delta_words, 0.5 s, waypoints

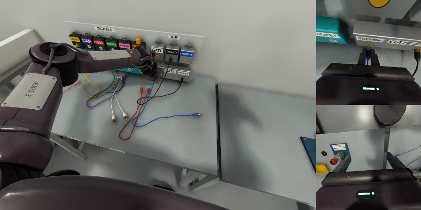R 442 202 112, 0 100 0, -97 0 24, 110. L -12 525 637, 15 77 62, 97 -1 -23, 13. Base. Head 14 52. Camera 583, 0 79 61, 100 0 0

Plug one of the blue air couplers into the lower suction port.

R near 1 L right 4 up 1 away 20 tipaway 0 close 7 B500500500 E500500
